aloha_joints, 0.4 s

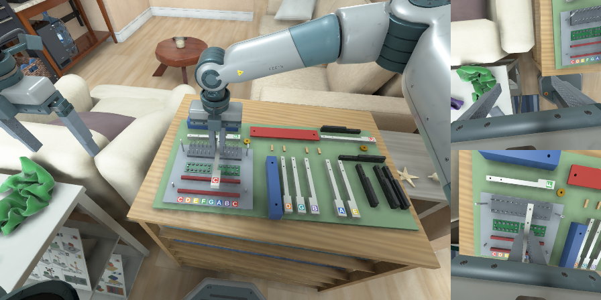R joints 103 6 -108 100 -80 73 -90, 525 67 108, -1 -1 -100, 0 -100 1, 12. L joints 114 78 -95 133 -74 100 -124, 395 400 236, 0 0 -100, 0 -100 0, 128. Torso joints 666. Base. Camera 132 10 586, 64 6 -77, 9 -100 0
[1.993, 1.366, -1.657, 2.316, -1.285, 1.752, -2.169, 1.00, 1.795, 0.109, -1.878, 1.745, -1.389, 1.267, -1.574, 0.09, 0.666, 0.000, 0.000, 0.000]

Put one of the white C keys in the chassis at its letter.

[1.993, 1.364, -1.657, 2.316, -1.284, 1.751, -2.167, 1.00, 1.735, -0.113, -1.853, 1.493, -1.379, 1.287, -1.592, 0.07, 0.666, 0.000, 0.000, 0.000]
